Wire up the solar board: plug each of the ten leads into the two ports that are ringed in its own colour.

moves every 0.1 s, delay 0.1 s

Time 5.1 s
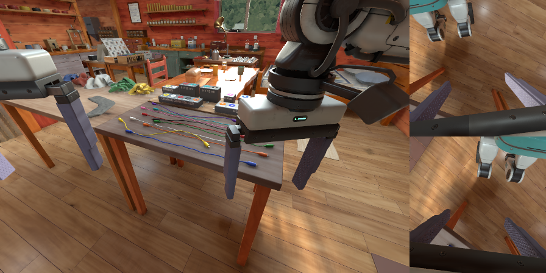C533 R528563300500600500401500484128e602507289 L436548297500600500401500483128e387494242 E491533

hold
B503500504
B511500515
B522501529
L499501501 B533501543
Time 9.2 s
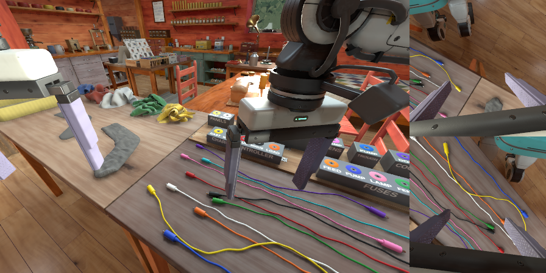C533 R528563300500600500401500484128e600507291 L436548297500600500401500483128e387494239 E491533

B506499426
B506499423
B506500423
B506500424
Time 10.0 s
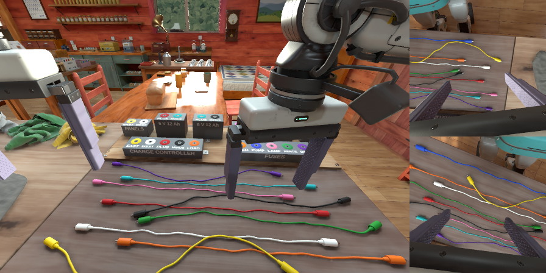C533 R528563300500600500401500484128e600507291 L436548297500600500401500483128e386494239 E491533

B504500449
B503500458
B502500468
L499500499 B502500479
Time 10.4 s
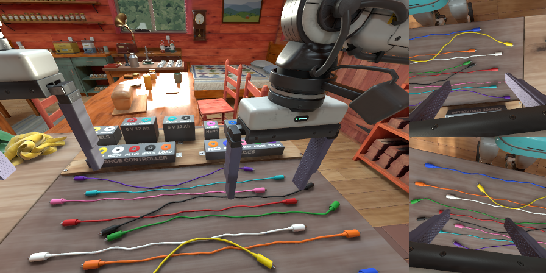C533 R528563300500600500401500484128e601507290 L436548297500600500401500483128e387494241 E491533

R499500500 B501500489
L499500500
hold
hold
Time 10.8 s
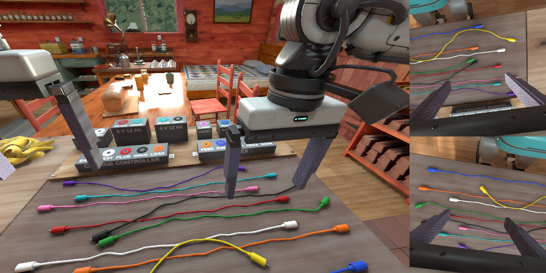C533 R528562300500600500401500484128e602507289 L436548297500600500401500483128e387494242 E491533

hold
hold
E505510
E518531
E530554
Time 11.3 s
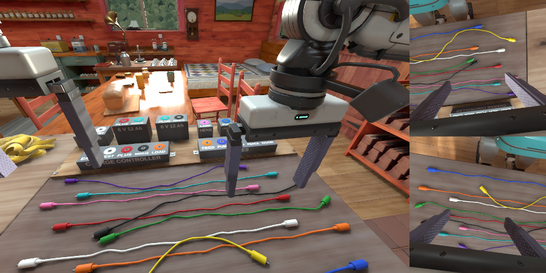C534 R529562300500600500401500485128e602506288 L437548298500600500401500485128e387494243 E492534

E535561
E527547
hold
hold
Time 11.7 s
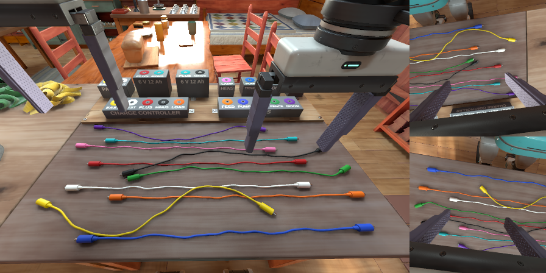C548 R538557298500600500400500498128e609501277 L447543308500600500400500498128e390489261 E500548

hold
hold
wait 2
R500498500500501500460 L500501501500499500460
R500495500501502500460 L499502503501498501460
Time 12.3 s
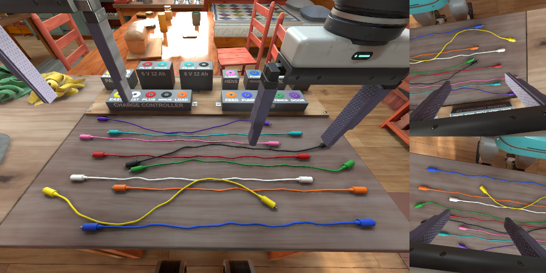C548 R539557298500600500400500499128e610501276 L447542309500600500400500498128e391488262 E500549

R501492502502505498460 L499505506502495502460
R502490505503510497500 L499507508503490503500
R505493512504514496460 L497509511504486504460
R509499518504516495460 L497510514505484504460
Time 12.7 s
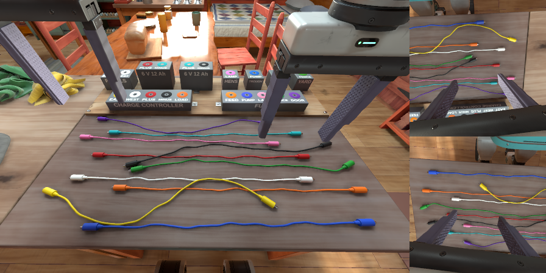C548 R539553300503600503401503510088e609499276 L447545312496600503401497487088e392488262 E500549

R510503521505517495460 L498511515505484504460
R509505522505517495460 L497512516505483505460e512493505
R510506521505517495460 L497511516505483505475e513492505
R510506521505517495460 L497511515505483505500
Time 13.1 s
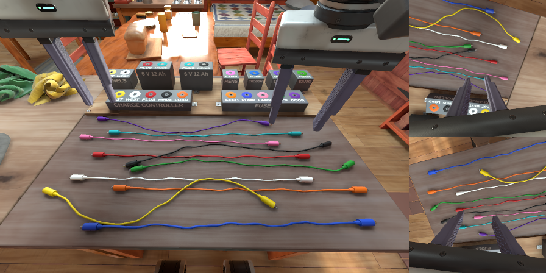C548 R543554309512599508407509536056e606497277 L445550319487599508408491461025e396486264 E500549

R510506521506517495477e491495503 L497512515505483505500
R510506521505517495500e490495504 L497512516505484505500
R509505521505517495500 L497511516506484505500
R509506521506517495500 L497511515506483504500
